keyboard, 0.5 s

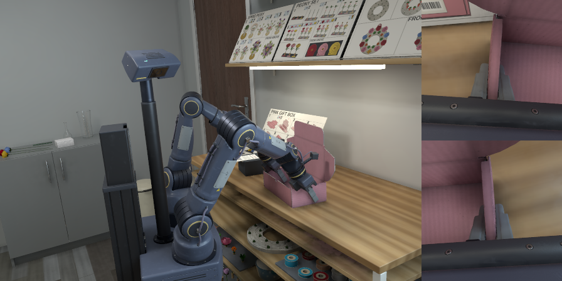R 344 555 1247, 48 86 14, 29 0 -96, 10. L 275 555 1476, 49 86 15, 28 1 -96, 9. Base. Camera 579, -2 24 97, 100 8 0

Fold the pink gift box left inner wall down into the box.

R> d1 r1 z20 L> r1 z21
